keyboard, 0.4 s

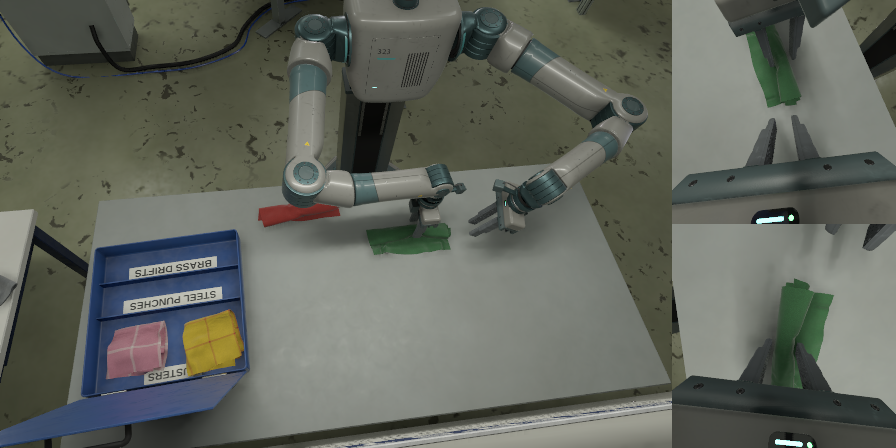R 288 1129 569, 0 100 0, 9 0 -100, 45. L 446 1068 540, -34 94 5, 9 -2 100, 29. Base. Camera 2045, 3 89 45, 100 -4 0

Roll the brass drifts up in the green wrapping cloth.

R> a10 r18 s6 i1 q6 L> a10 f5 s5 e14 l3
